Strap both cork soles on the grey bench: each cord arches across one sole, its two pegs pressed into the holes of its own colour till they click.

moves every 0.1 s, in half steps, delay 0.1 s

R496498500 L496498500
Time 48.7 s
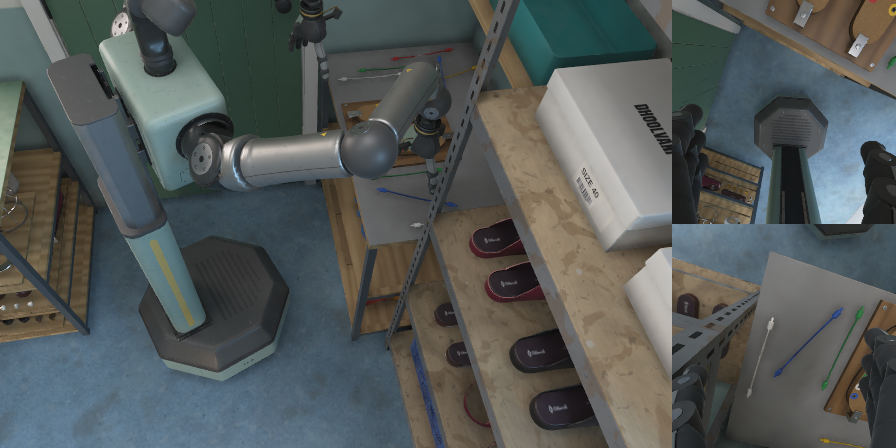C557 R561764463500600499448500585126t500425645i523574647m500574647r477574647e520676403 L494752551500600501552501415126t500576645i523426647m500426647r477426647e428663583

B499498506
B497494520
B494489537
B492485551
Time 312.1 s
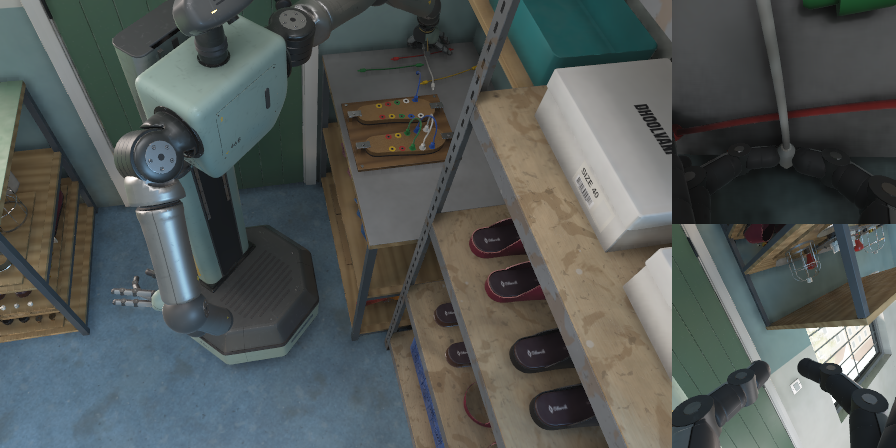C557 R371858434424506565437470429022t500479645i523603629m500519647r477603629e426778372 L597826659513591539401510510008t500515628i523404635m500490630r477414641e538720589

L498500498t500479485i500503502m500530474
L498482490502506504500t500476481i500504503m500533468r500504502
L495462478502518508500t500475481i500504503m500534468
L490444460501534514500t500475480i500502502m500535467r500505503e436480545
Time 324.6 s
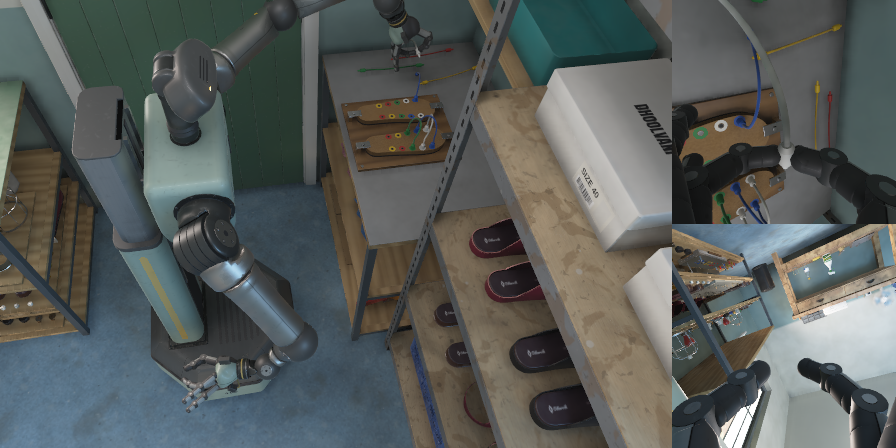C557 R405893371401506492506470405022t500479645i523603629m500519647r477603629e488812367 L577776591553584509585447500006t500514629i523423645m500490631r477422645e470738582

R500528500e502528500 Le508510490
R500524500e500524502 Le506504492
R500520500e500520502 Le504502494
R498514500e500514502
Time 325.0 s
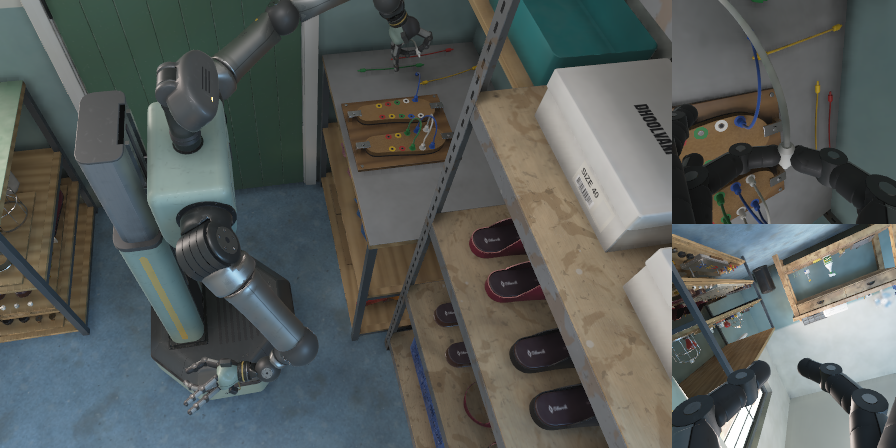C557 R405899371401506492506470405022t500479645i523603629m500519647r477603629e488819366 L577776591553584509585447500006t500514629i523423645m500490631r477422645e472740581

R498510500e502510502 L498500498
hold
hold
hold
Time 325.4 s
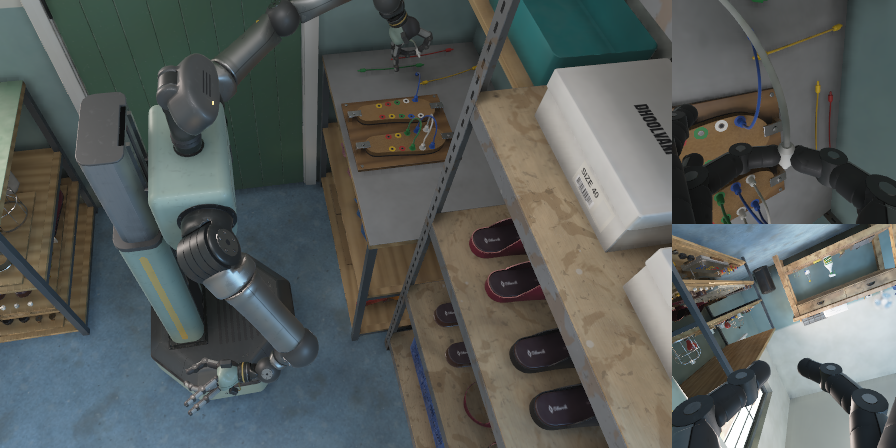C557 R405900371401506492506470405022t500479645i523603629m500519647r477603629e488821366 L577776591553584509585447500006t500514629i523423645m500490631r477422645e472741580

hold
L496498500508504490500e477506519
L496500502519508481500e444516540
L490504506531512469500
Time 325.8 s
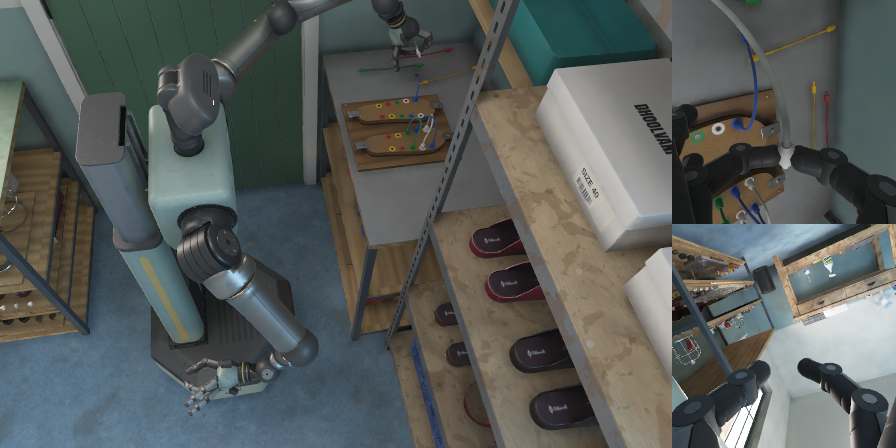C557 R405900371401506492506470405022t500479645i523603629m500519647r477603629e488821366 L577776591557581512582443496006t500514629i523423645m500490631r477422645e470741582

L490508508542516462500t500485489m500521487
L485514515548516458500t500483487m500524483
L485518519550514460500t500481485m500527479
L483532519553514470500t500479482m500530475
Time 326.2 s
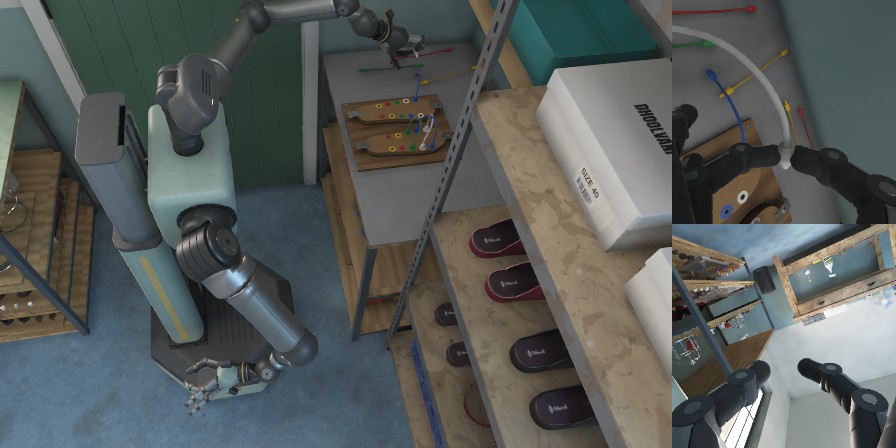C557 R405900371401506492506470405022t500479645i523603629m500519647r477603629e488821366 L575779594580553528559428464006t500514629i523423645m500490631r477422645e446752595

L485546513557510482500t500477480m500533471
L495562488552506500500t500475478m500535467
L504576460545502516500
L510578448541502522500t500476479m500534469
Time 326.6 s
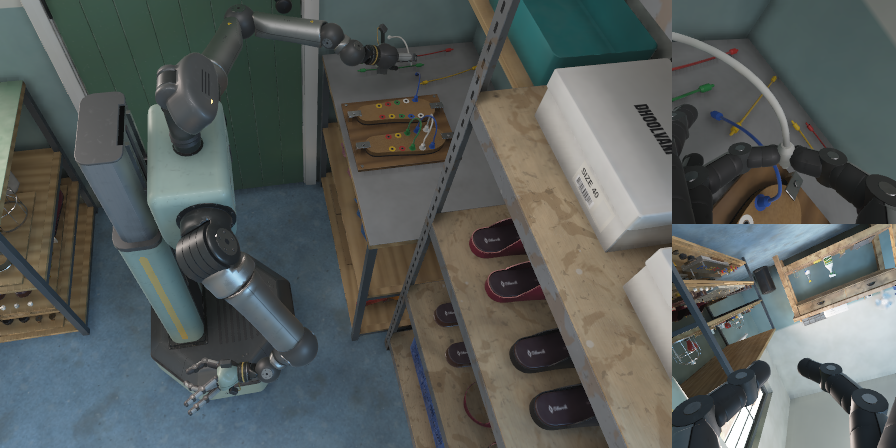C557 R405900371401506492506470405022t500479645i523603629m500519647r477603629e488821366 L574792592583539540556447436006t500513629i523423645m500490632r477422645e442758596

L508576448539500522500t500479482i500503502m500531474r500502501
L506566458535500522500t500482485i500506502m500527479r500504502
L503550472529500519500t500485488i500506503m500523485
L501536484519500513500t500487490i500502501m500519488r500501500
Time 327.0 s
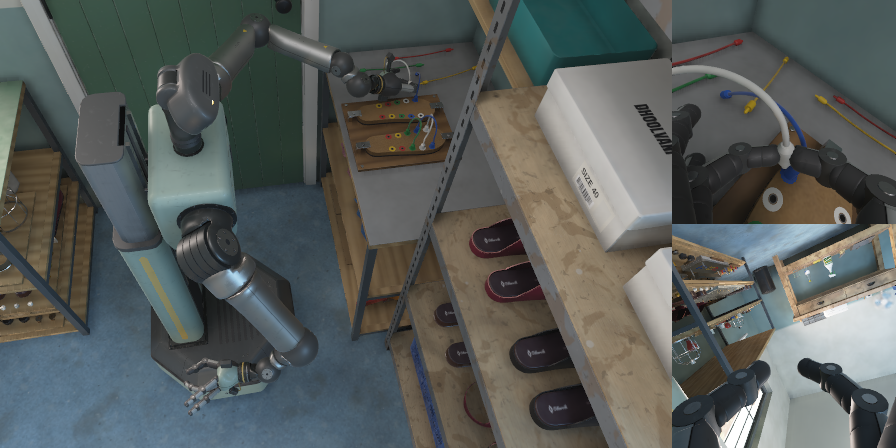C557 R405900371401506492506470405022t500479645i523603629m500519647r477603629e488821366 L575806585577540549561473426006t500513629i523426646m500490632r477424647e451762593

L500526490510500506500i500498500r500499499
L498514496504500502500i500496499
L498504498
hold
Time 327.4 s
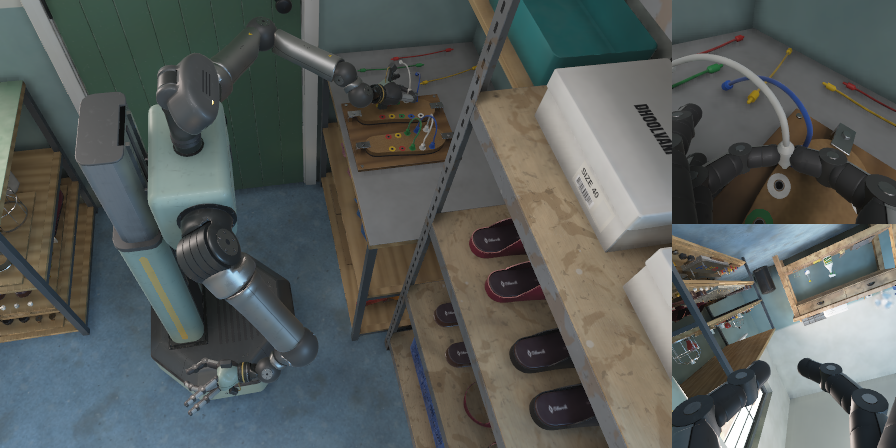C557 R405900371401506492506470405022t500479645i523603629m500519647r477603629e488821366 L575811583576540552562481424006t500514629i523424646m500490632r477424646e455763591

Li500499499r500499499
hold
hold
hold
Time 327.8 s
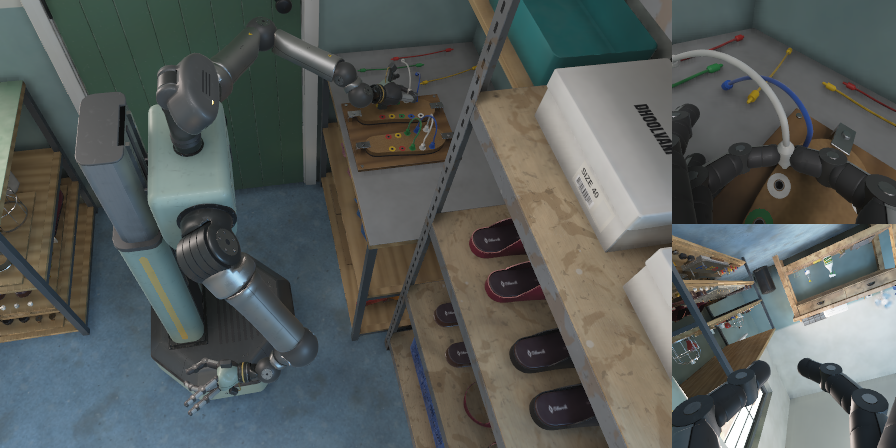C557 R405900371401506492506470405022t500479645i523603629m500519647r477603629e488821366 L575811583576540552562481424006t500514629i523424646m500490632r477424645e455763591

hold
hold
L496498496508500502500
L494502492516500507500t500488491i500499500m500518489r500499500
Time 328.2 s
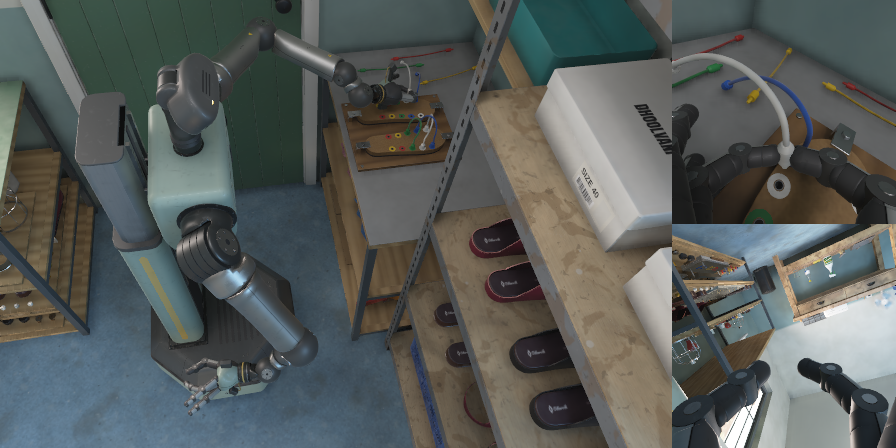C557 R405900371401506492506470405022t500479645i523603629m500519647r477603629e488821366 L575811583575539553563483424006t500514629i523423645m500490632r477423645e455763591

L494504490520500511500m500517489
L492504490520498511500
L492502490520498509500m500517490
L494504490518500509500t500489492
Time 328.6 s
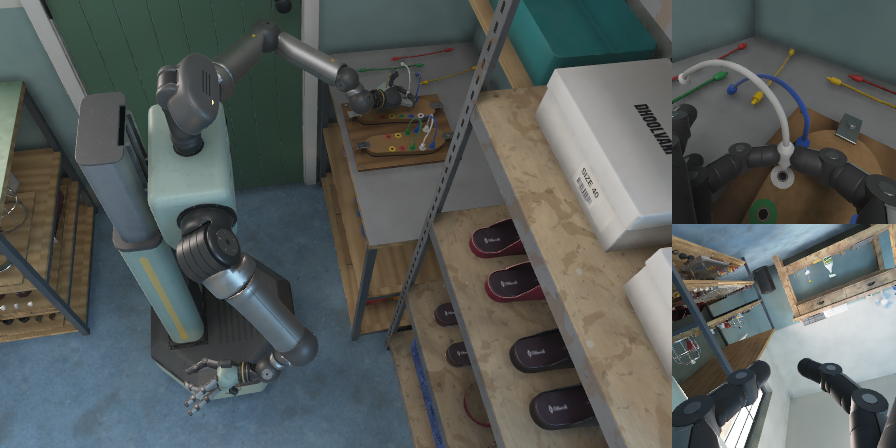C557 R405900371401506492506470405022t500479645i523603629m500519647r477603629e488821366 L574812581572537559564499423006t500514629i523422645m500490632r477422645e459764589

L496504494510500506500
L498508498504500502500
L498508500
L498506500
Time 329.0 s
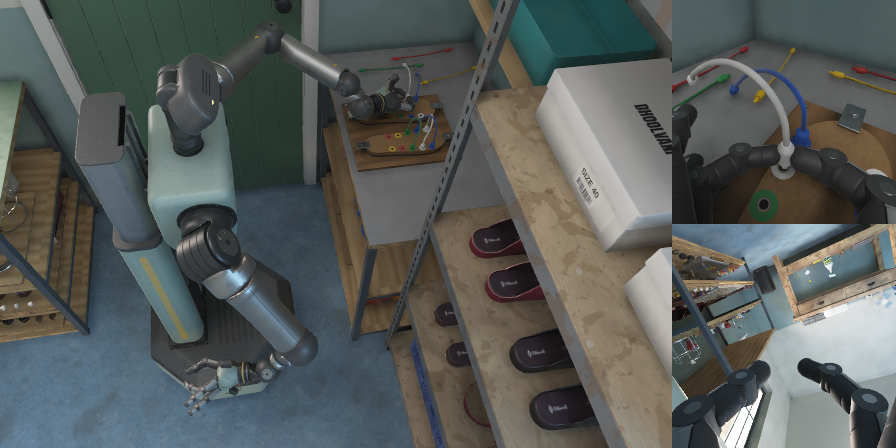C557 R405900371401506492506470405022t500479645i523603629m500519647r477603629e488821366 L573814580571536561563504423006t500514629i523422645m500490632r477422645e461764588

L496508498
L496510498
L498510498t500487490m500519487
L498508498t500485488m500522484
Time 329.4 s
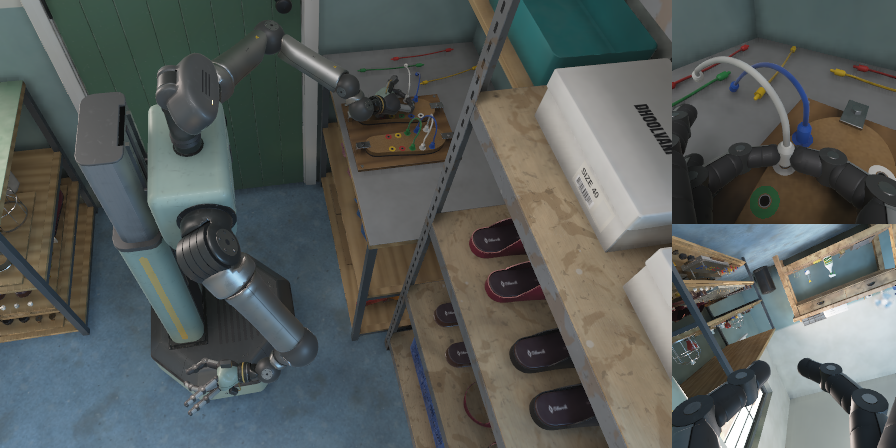C557 R405900371401506492506470405022t500479645i523603629m500519647r477603629e488821366 L573815581571535561564504423006t500514629i523422645m500490632r477422645e461764588

Lt500483487m500525481
Lt500481485m500528478
Lt500480484m500530475
Lt500479482m500531473
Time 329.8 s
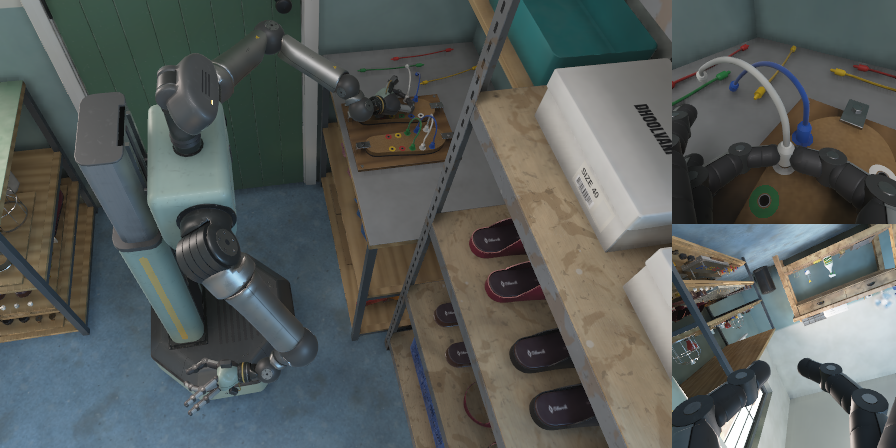C557 R405900371401506492506470405022t500479645i523603629m500519647r477603629e488821366 L573815581571535561564504423006t500514629i523422645m500490632r477422645e461764588

hold
hold
hold
L496502498
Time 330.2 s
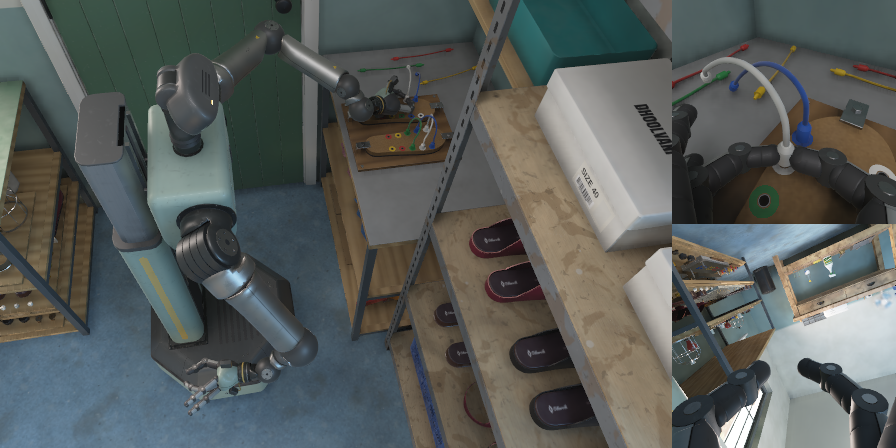C557 R405900371401506492506470405022t500479645i523603629m500519647r477603629e488821366 L573815581571535561564504423006t500513629i523422645m500490632r477422645e461764588

L496498498t500482486m500528478
Lt500493496m500511494
Lt500501500m500501500
Lm500499500
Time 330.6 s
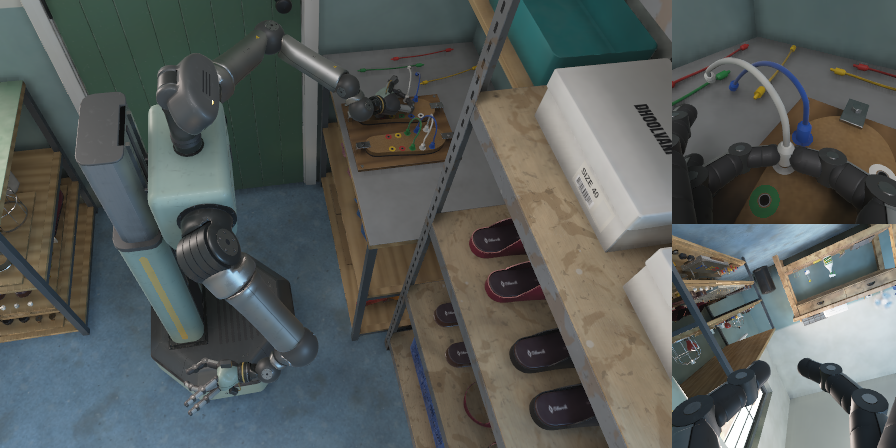C557 R405900371401506492506470405022t500479645i523603629m500519647r477603629e488821366 L573815580571536561563504423006t500514630i523422645m500490632r477422645e460764588

L498498498t500501500
Lt500501500m500499500
Lt500504500m500497500
Lt500507499i500492496m500493499r500492496
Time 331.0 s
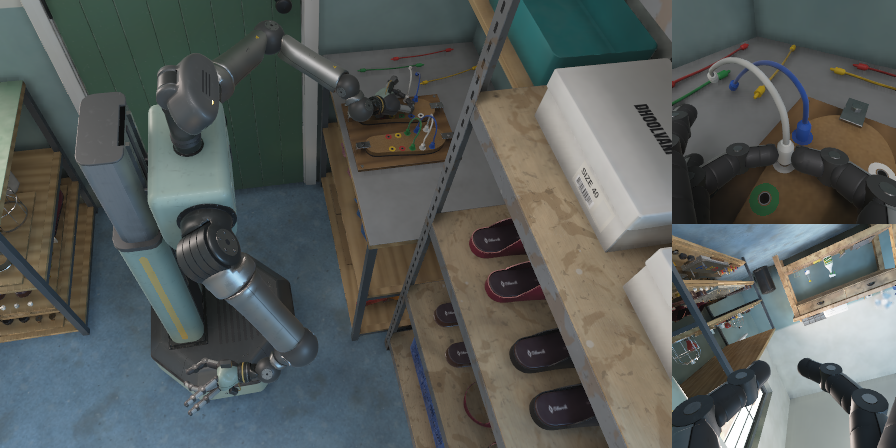C557 R405900371401506492506470405022t500479645i523603629m500519647r477603629e488821366 L573815580571536560563504423010t500515629i523422645m500488632r477422645e460764588

Lt500505499i500486492m500493498r500486492
Lt500501500i500481488m500497499r500484490
L500496500t500499500i500484489r500487491
L504490504i500488491m500501500r500490493
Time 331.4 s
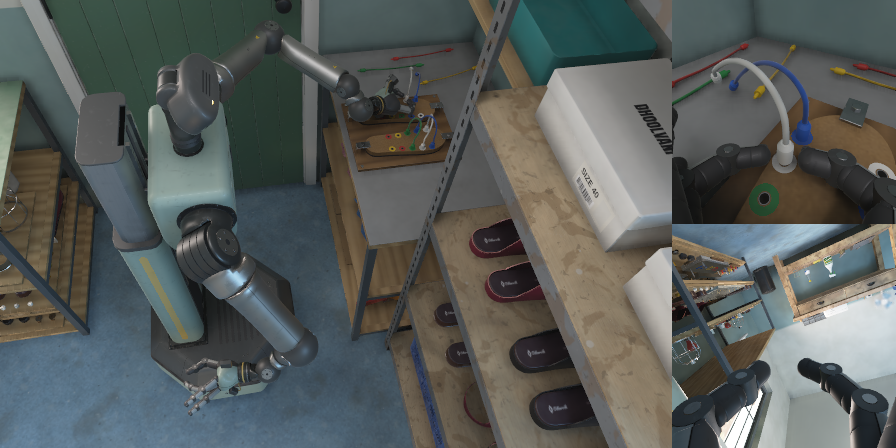C557 R405900371401506492506470405022t500479645i523603629m500519647r477603629e488821366 L573815580571536560563504423019t500519629i523405635m500482631r477407636e461764588

L508484506i500493494r500493495
Lr500495497
Li500498498r500495497
L498498500i500498499
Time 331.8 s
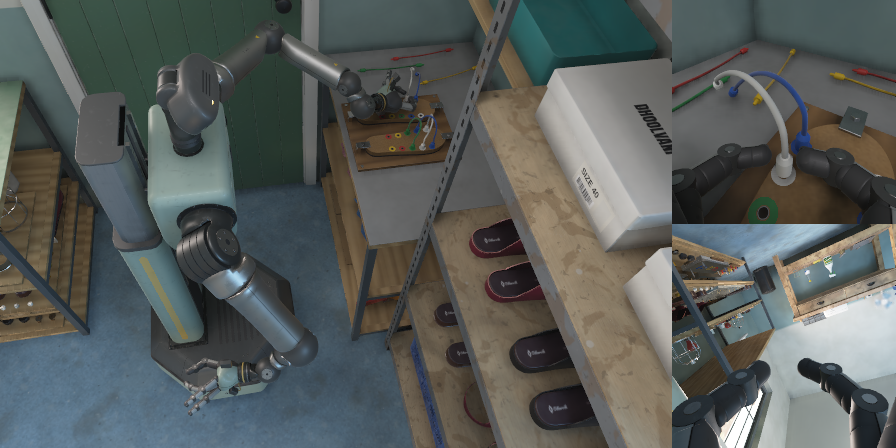C557 R405900371401506492506470405022t500479645i523603629m500519647r477603629e488821366 L574813581571536560563504423018t500518629i523399630m500483631r477399631e461764588

Lt500497500m500504500
Lt500495500m500505500r500499499
Lm500505500
Lt500496500m500505500
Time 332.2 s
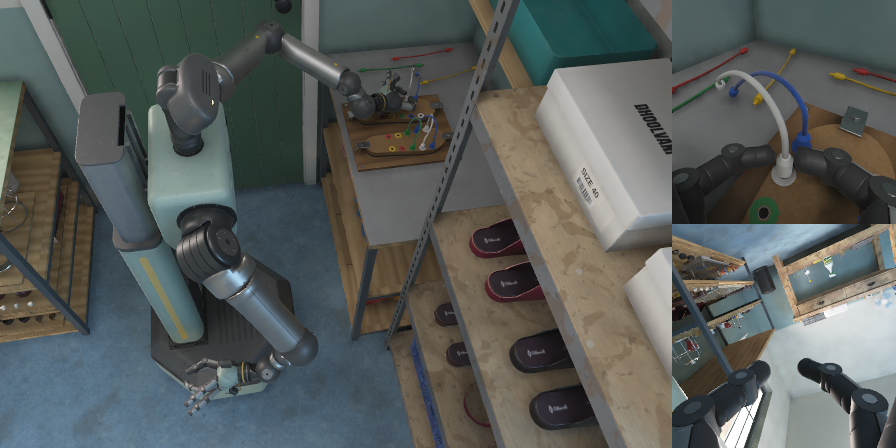C557 R405900371401506492506470405022t500479645i523603629m500519647r477603629e488821366 L574813581571536560563504423011t500515629i523397629m500487631r477399631e461763588

Lt500501500m500505500
Lt500498498i500501501m500507496r500499499
Lt500489492i500503503m500519486r500502501
Lt500481486i500506505m500528475r500504504
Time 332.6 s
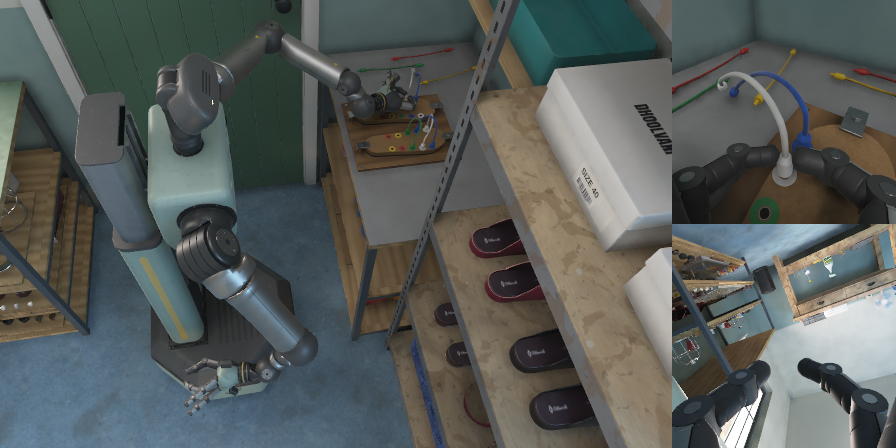C557 R405900371401506492506470405022t500479645i523603629m500519647r477603629e488821366 L574813582571536561564504423007t500515628i523398630m500490630r477400632e461763588

Lt500479484i500507506m500530473r500507505
Lt500479485i500507505m500531473r500506505
Lt500478484i500506505m500532470r500506504
Li500507505r500507504
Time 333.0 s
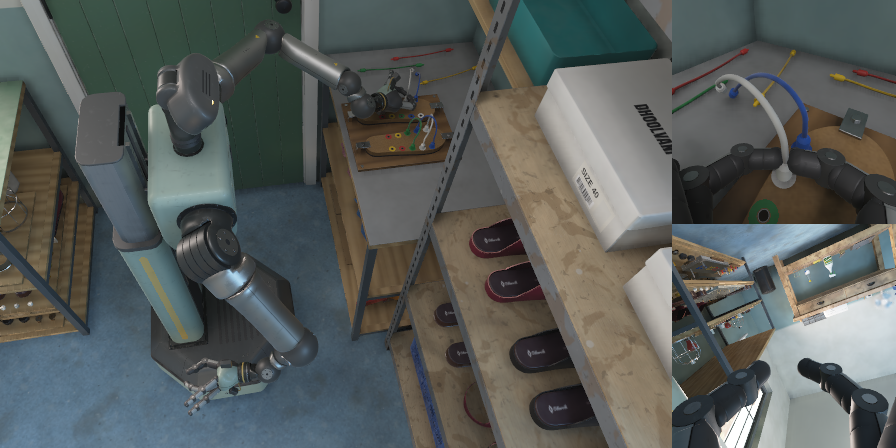C557 R405900371401506492506470405022t500479645i523603629m500519647r477603629e488821366 L574813582571535561564504423001t500511627i523406636m500492629r477408637e461763588

Lt500478483i500507504m500533469r500506504
Lt500478483r500507504
Li500505503r500507504
L496504498t500478483i500507504m500534468r500504502
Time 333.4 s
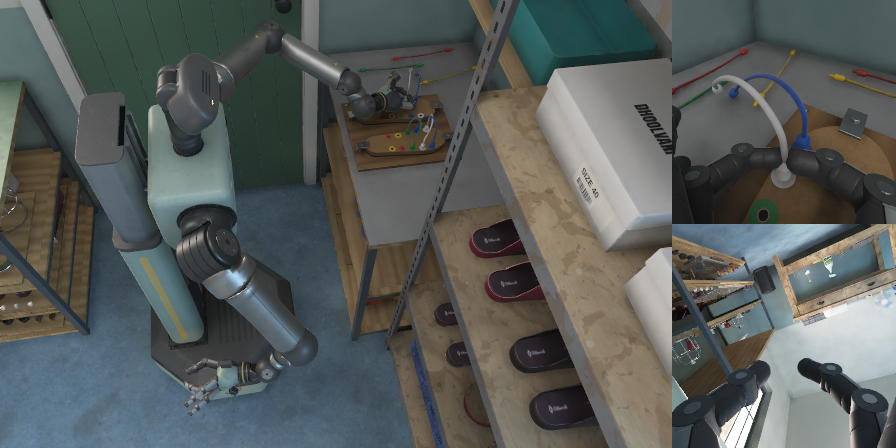C557 R405900371401506492506470405022t500479645i523603629m500519647r477603629e488821366 L574813581571535561564504423001t500511627i523413641m500492629r477416642e461763588

L496506496i500507504r500504502
L496512496
L496520496
L496524496t500477482i500502501r500502501
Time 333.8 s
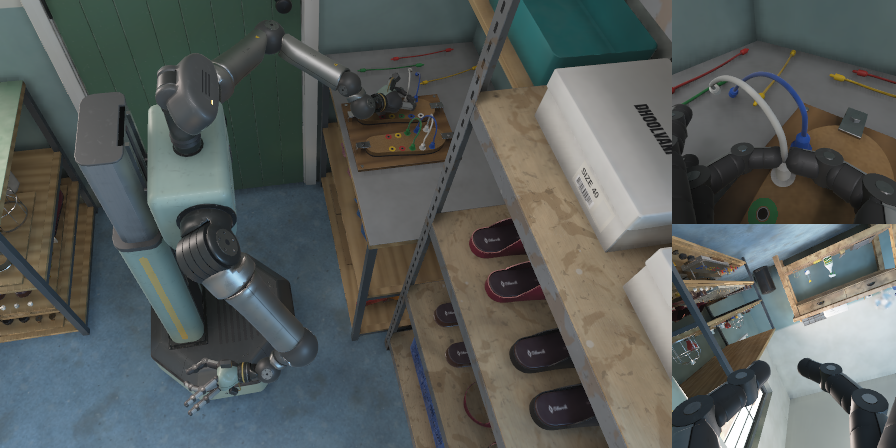C557 R405900371401506492506470405022t500479645i523603629m500519647r477603629e488821366 L574814581571535561564504423001t500510627i523420644m500492629r477419644e461763588

L494526496
L494528496
L494530496
hold
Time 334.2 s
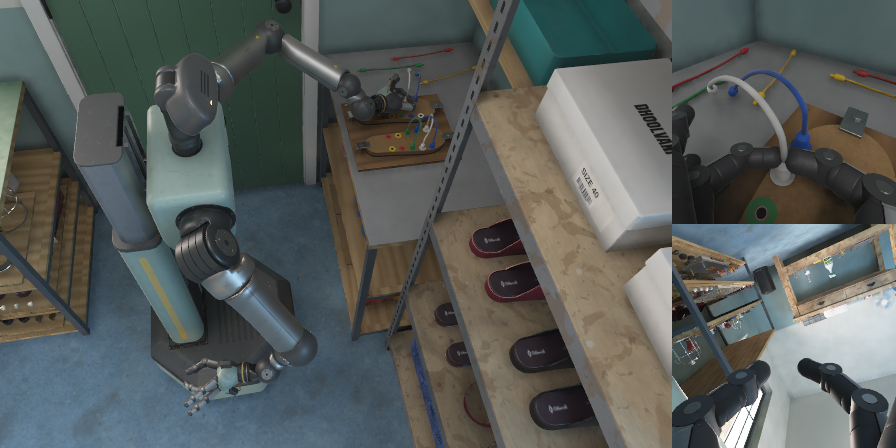C557 R405901371401507492506470405022t500479645i523603629m500519647r477603629e488821367 L575814581571534561564503423001t500510627i523421645m500492629r477420645e461763588

hold
hold
hold
L494514496t500480485i500498499m500532472r500499499
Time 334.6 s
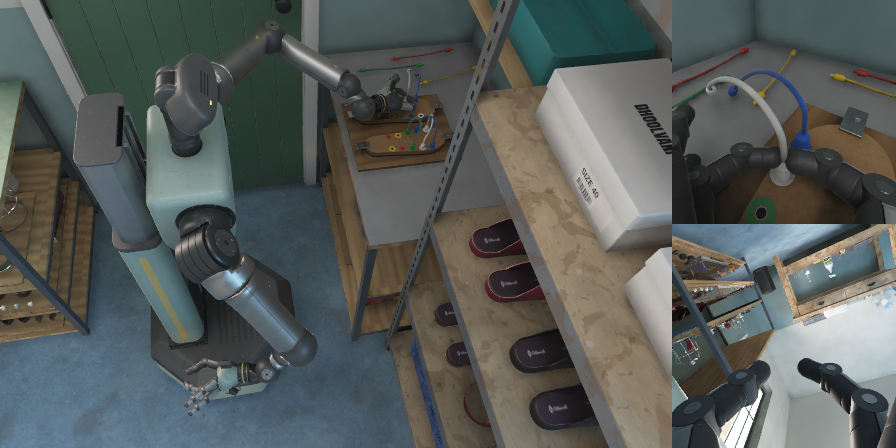C557 R405901371401507492506470405022t500479645i523603629m500519647r477603629e488821367 L575814581571535561564503423001t500510627i523421645m500491629r477420645e461764588

L494502496t500490493i500489494m500519486r500490494
L494500496t500502500i500486492m500500498r500482488
L492496496t500502501i500481487m500498501r500481487
L486484491502506506500t500505502i500486489m500494501r500485489
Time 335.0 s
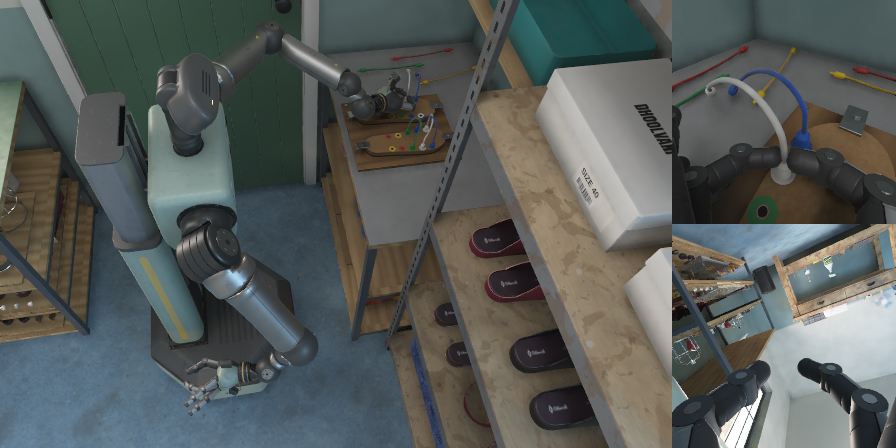C557 R405900371401506492506470405022t500479645i523603629m500519647r477603629e488821366 L574814581571536560563504423005t500512628i523408638m500490630r477406636e461764588

L481468487503512516500t500509502i500491493m500490501
L478454491497514524500t500509501i500495495r500496497
L480450495489514530500t500505500m500495500
L480450499480514535500m500499500
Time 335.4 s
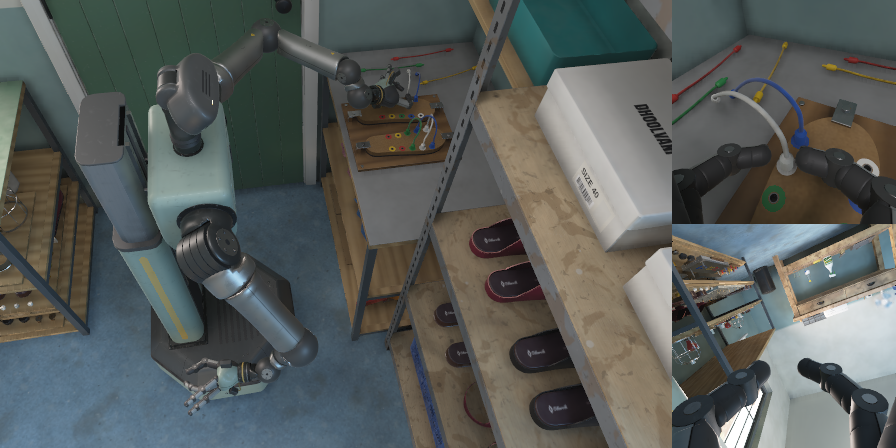C557 R405900371401506492506470405022t500479645i523603629m500519647r477603629e488821366 L570806579570549552554511416021t500520629i523399631m500481631r477398629e459762589

L480446501474514543500
L480440505466516547500i500498498e524430489
L482440505462516546500e527412483
L484442507462514540500i500498498e529416477
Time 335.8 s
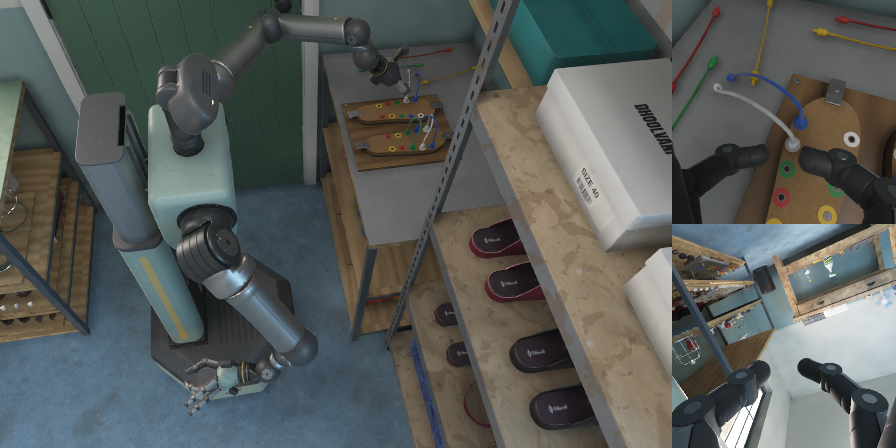C557 R405900371401506492506470405022t500479645i523603629m500519647r477603629e488821366 L567795580554579530541507409021t500520629i523402633m500482631r477398629e462749587

L488452503464512535500e525422473
L492466502471510525500e525426471
L496472504479506517500i500497498e519442473
L496480502487504511500e519464477
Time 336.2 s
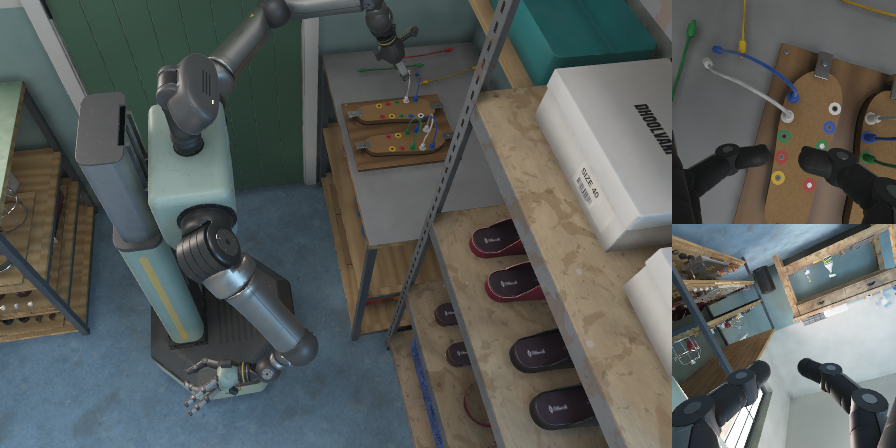C557 R405900371401506492506470405022t500479645i523603629m500519647r477603629e488821366 L565787581538592508534494406021t500520629i523404635m500482631r477398629e467734582

L496490500494502506500i500496497e511482486
Li500495496
hold
hold
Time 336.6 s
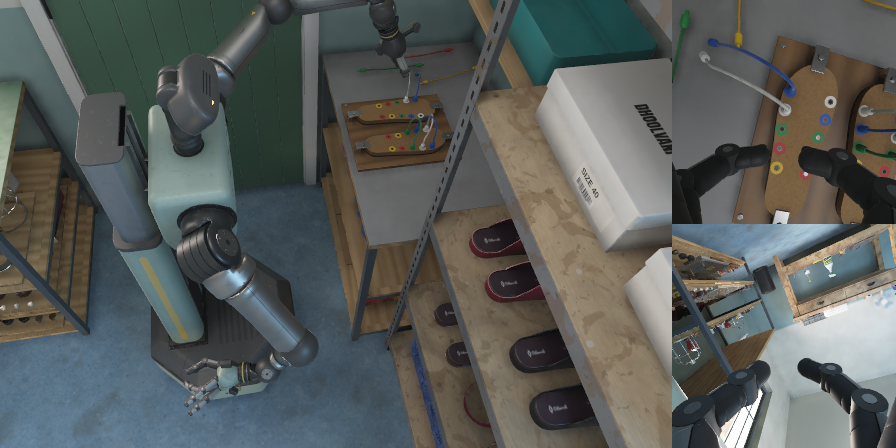C557 R405900371401506492506470405022t500479645i523603629m500519647r477603629e488821366 L564786581536593505534492406021t500520629i523399630m500482631r477398629e468731581

hold
hold
L498500500
hold
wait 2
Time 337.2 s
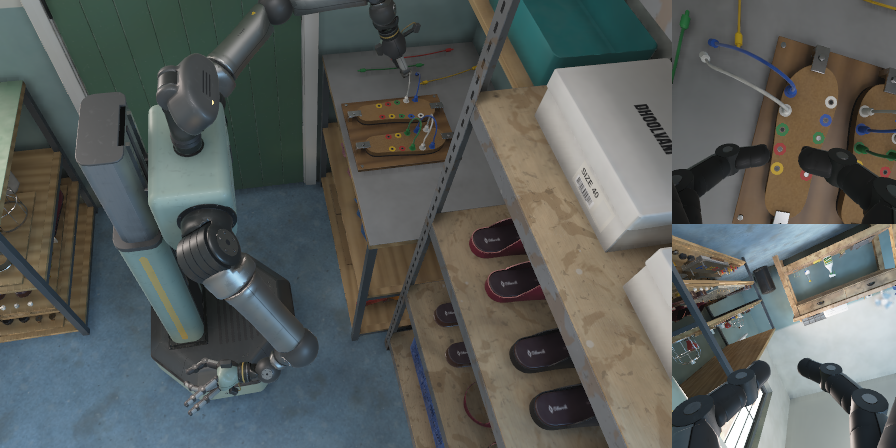C557 R405900371401506492506470405022t500479645i523603629m500519647r477603629e488821366 L564786581536593505534492406021t500520629i523397629m500482631r477398629e468732581

Lt500503504m500497504
Lt500517514m500483513
Lt500535518m500462517
Lt500548513m500451512
Lt500540505m500464505
Lt500528498m500477498
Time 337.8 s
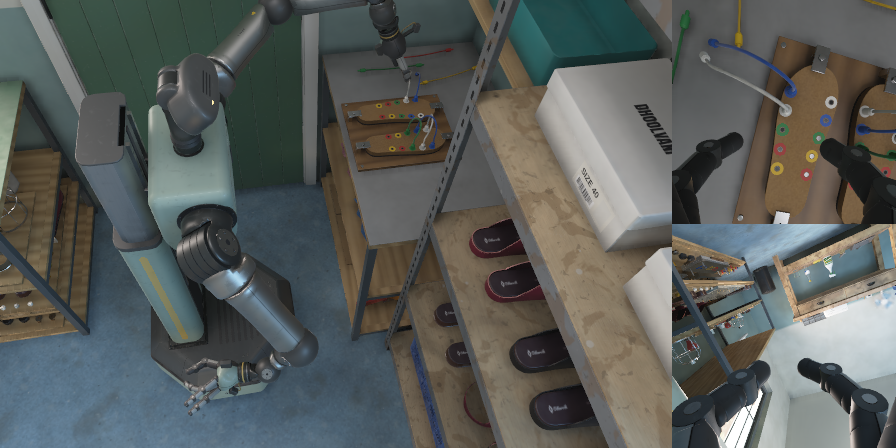C557 R405900371401506492506470405022t500479645i523603629m500519647r477603629e488821366 L564786581536593505534492406097t500556648i523397629m500441649r477398629e468732581

hold
hold
L482488495t500501499m500499499
L462480492502500498500t500497500m500504500e465488519
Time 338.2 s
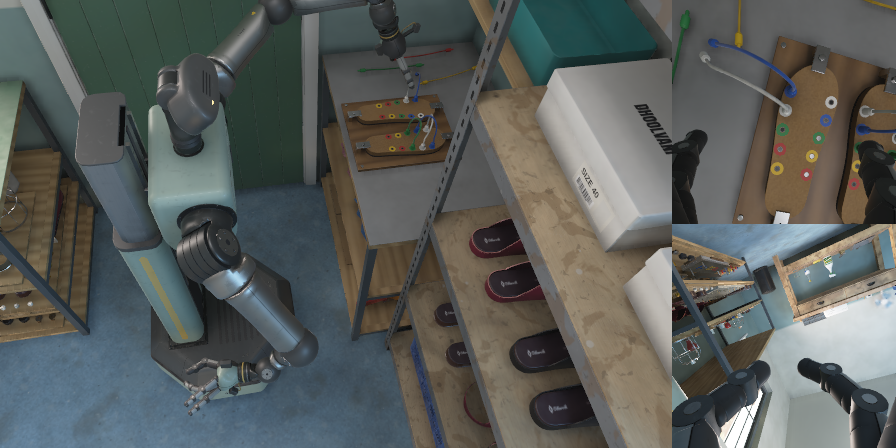C557 R405900371401506492506470405022t500479645i523603629m500519647r477603629e488821366 L564786581536593505534492406126t500574645i523397629m500427647r477398629e466731581

L438474489502500494500t500495500m500508500e437478531
L419474486502500494500t500495500m500505500e418476535
L409480484502500496500t500496500m500504500e413480532
L413488484500500496500t500497500m500503500e417486526
